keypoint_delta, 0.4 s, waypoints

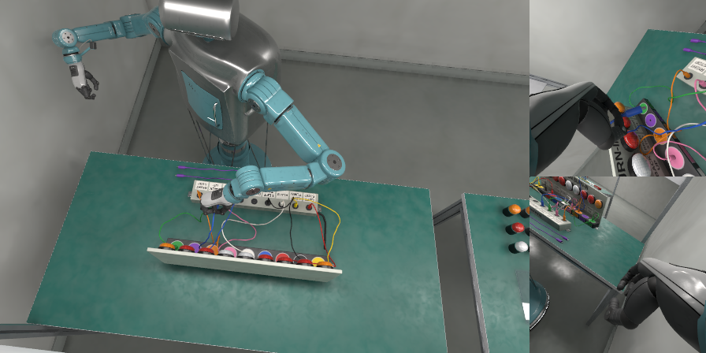R -658 1103 868, 26 97 -1, -4 0 -100, 10, tips 18 29 107, 18 65 108, 7 44 74. L -130 1015 325, -6 95 -30, 100 5 -4, 0, tips 18 -41 106, 20 -49 107, 7 -45 63. Base. Camera 1293, 3 91 41, 100 -3 0

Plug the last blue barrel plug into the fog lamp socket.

R500500500500500496501500505t500499500i500500500m500500500 L614572512488454415489453417t504476481i506521481m500500500 B500500500
